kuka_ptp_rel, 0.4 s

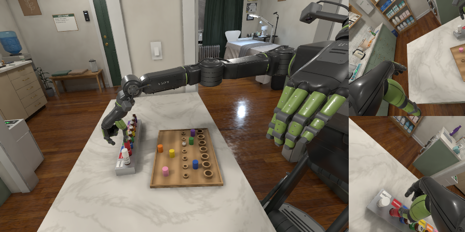R joints 89 14 -96 10 -91 58 -168, 733 -323 111, -10 3 -99, 96 -25 -10, 17, tips 15 24 125, 15 69 125, 7 43 74, -10 40 66, -22 39 59. L joints 114 41 -77 113 82 -98 71, 448 130 335, 0 0 -100, -100 0 0, 96, tips 15 12 123, 21 -106 124, 4 -106 125, -13 -107 122, -28 -104 102. Torso joints 451. Base. Camera 746 290 511, -33 -81 -48, -91 41 -6

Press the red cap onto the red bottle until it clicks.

R: PTP_REL {A1 -1.15, A2 -2.04, A3 0.82, A4 -4.60, A5 0.87, A6 -0.62, A7 -2.55}
R: GRIP(17.7)
L: PTP_REL {A1 0.03, A2 -0.20, A3 -0.02, A4 -0.56, A5 0.01, A6 0.01, A7 -0.36}
SET_torso({t1 -1.7})
